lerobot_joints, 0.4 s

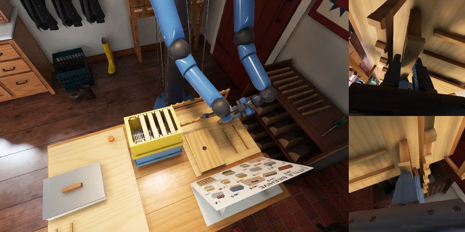R joints -17 29 48 33 -81 -76, 527 45 119, -19 50 -84, -98 0 22, 0. L joints -2 25 50 31 -88 -90, 521 90 98, -20 -51 -84, 97 0 -23, 26. Torso joints 829. Base. Camera 920 -437 921, -51 22 -83, 35 93 4
{"right_j1.pos": -17.0, "right_j2.pos": 29.4, "right_j3.pos": 47.7, "right_j4.pos": 32.7, "right_j5.pos": -81.0, "right_j6.pos": -76.2, "right_grip.pos": 0, "left_j1.pos": -1.5, "left_j2.pos": 25.2, "left_j3.pos": 50.3, "left_j4.pos": 30.8, "left_j5.pos": -88.4, "left_j6.pos": -89.5, "left_grip.pos": 27, "t1.pos": 828.8, "forward.pos": 0.0, "left.pos": 0.0, "turn_left.pos": 0.0}

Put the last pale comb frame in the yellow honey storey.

{"right_j1.pos": -16.6, "right_j2.pos": 28.9, "right_j3.pos": 49.4, "right_j4.pos": 32.5, "right_j5.pos": -82.3, "right_j6.pos": -75.7, "right_grip.pos": 0, "left_j1.pos": -1.5, "left_j2.pos": 25.2, "left_j3.pos": 50.3, "left_j4.pos": 30.8, "left_j5.pos": -88.4, "left_j6.pos": -89.5, "left_grip.pos": 0, "t1.pos": 828.6, "forward.pos": 0.0, "left.pos": -0.1, "turn_left.pos": 0.0}
